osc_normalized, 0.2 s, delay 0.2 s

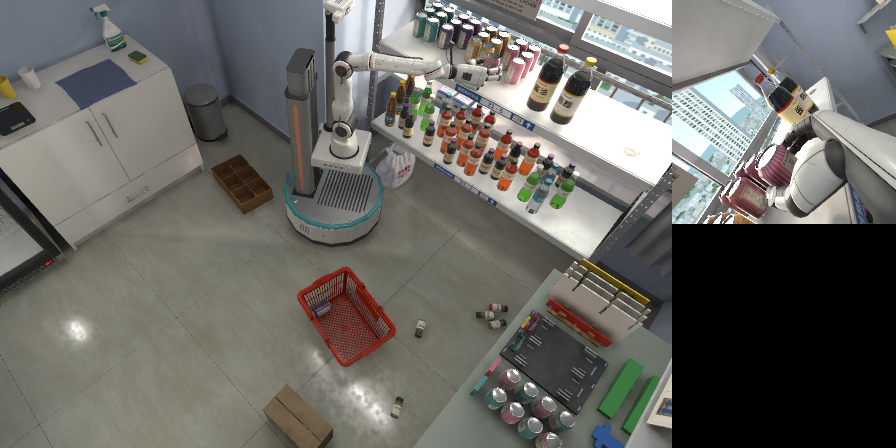R 706 102 1192, 53 83 -17, 84 -54 -1, 58, tips 21 25 176, 34 104 178, 9 105 177, -14 61 80, -31 59 72. Base. Camera 447 -1743 2333, -14 57 -81, 97 25 1

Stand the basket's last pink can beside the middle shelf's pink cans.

[0.053, 0.099, -0.051, -0.008, 0.000, -0.021, 0.36, 0.000, 0.000, 0.000, 0.000, 0.000, 0.000, 0.000, 0.000, 0.000, 0.000, 0.000, 0.000, 0.000, 0.000, 0.000, 0.000, 0.000, 0.000]
